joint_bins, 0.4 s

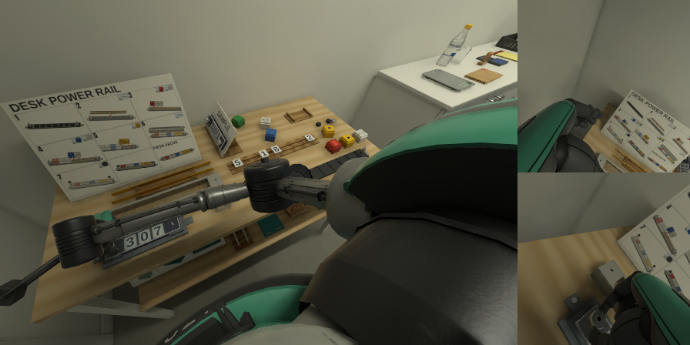R joints 53 1 -81 87 16 -78 65, 421 171 39, 1 0 -100, 95 30 1, 13, tips 15 28 125, 15 67 125, 7 45 70, -10 42 62, -22 41 56. L joints 73 112 -36 123 116 -62 81, 382 329 486, 34 -75 -57, -79 -55 25, 96, tips 15 12 123, 21 -106 124, 4 -106 125, -13 -107 122, -28 -104 102. Torso joints 336. Base. Head -34 49. Camera 82 -44 538, 51 -37 -78, -57 -82 2

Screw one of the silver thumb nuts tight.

128 128 128 128 128 128 128 18 115 134 128 141 122 128 128 128 128 128 128 128 128 128 128 128 128 128 128 128 128 128 255 128 128 128 128 128 128 128 128 128 128 128 128 128 128 128 128 128 128 128 128 128
